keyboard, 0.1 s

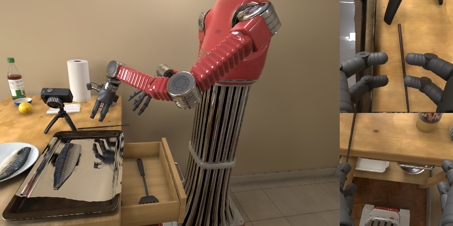R -158 410 1031, -63 74 -23, -34 0 94, 126, tips 18 -74 147, 18 74 147, -18 74 147, -18 -74 147. L -299 407 847, -42 90 -8, -19 0 98, 22, tips 18 19 131, 18 -19 130, -18 -19 130, -18 19 130. Camera 610, 3 39 92, 100 -7 0

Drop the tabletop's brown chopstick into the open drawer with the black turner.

R> w3 L> a4 f8 w4 q1
